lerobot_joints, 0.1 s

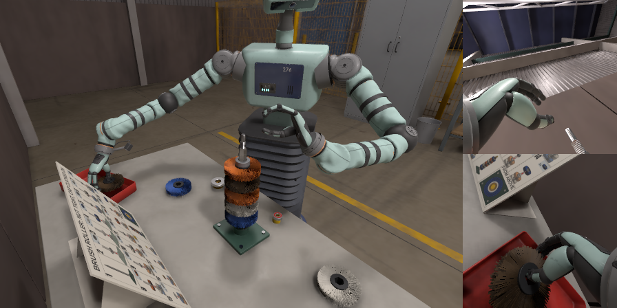R joints 31 53 -11 61 76 -58 5, 571 -511 62, 0 0 -100, 100 0 0, 32, tips 13 17 104, 19 62 106, 5 61 105. L joints 42 48 -41 99 17 46 25, 515 68 369, 37 -93 0, 0 0 -100, 31, tips 13 -18 105, 20 -61 106, 5 -61 105. Torso joints 236. Base. Camera 1087 209 585, -82 -34 -46, -38 92 0
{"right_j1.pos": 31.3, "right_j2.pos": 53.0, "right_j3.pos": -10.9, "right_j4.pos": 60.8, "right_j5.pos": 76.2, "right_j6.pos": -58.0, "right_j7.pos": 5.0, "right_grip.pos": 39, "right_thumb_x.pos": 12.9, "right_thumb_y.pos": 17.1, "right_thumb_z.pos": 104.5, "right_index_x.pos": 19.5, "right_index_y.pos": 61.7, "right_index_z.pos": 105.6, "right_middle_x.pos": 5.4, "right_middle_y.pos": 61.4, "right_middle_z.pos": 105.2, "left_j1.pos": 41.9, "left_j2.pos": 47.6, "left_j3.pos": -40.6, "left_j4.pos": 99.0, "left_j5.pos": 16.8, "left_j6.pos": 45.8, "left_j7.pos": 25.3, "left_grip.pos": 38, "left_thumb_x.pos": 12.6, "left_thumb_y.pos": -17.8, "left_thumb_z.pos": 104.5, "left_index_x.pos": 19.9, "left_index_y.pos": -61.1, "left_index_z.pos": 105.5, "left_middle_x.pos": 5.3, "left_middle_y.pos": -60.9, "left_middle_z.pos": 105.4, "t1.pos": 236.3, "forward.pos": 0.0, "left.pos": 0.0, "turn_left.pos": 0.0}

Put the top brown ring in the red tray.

{"right_j1.pos": 31.6, "right_j2.pos": 50.8, "right_j3.pos": -11.3, "right_j4.pos": 56.9, "right_j5.pos": 75.3, "right_j6.pos": -54.7, "right_j7.pos": 1.1, "right_grip.pos": 21, "right_thumb_x.pos": 14.9, "right_thumb_y.pos": 38.6, "right_thumb_z.pos": 98.5, "right_index_x.pos": 18.5, "right_index_y.pos": 49.7, "right_index_z.pos": 102.6, "right_middle_x.pos": 5.4, "right_middle_y.pos": 52.4, "right_middle_z.pos": 102.2, "left_j1.pos": 41.9, "left_j2.pos": 47.6, "left_j3.pos": -40.6, "left_j4.pos": 99.1, "left_j5.pos": 16.8, "left_j6.pos": 45.8, "left_j7.pos": 25.3, "left_grip.pos": 39, "left_thumb_x.pos": 12.8, "left_thumb_y.pos": -17.6, "left_thumb_z.pos": 104.5, "left_index_x.pos": 19.9, "left_index_y.pos": -61.2, "left_index_z.pos": 105.5, "left_middle_x.pos": 5.3, "left_middle_y.pos": -60.9, "left_middle_z.pos": 105.4, "t1.pos": 236.3, "forward.pos": 0.0, "left.pos": -0.1, "turn_left.pos": 0.0}
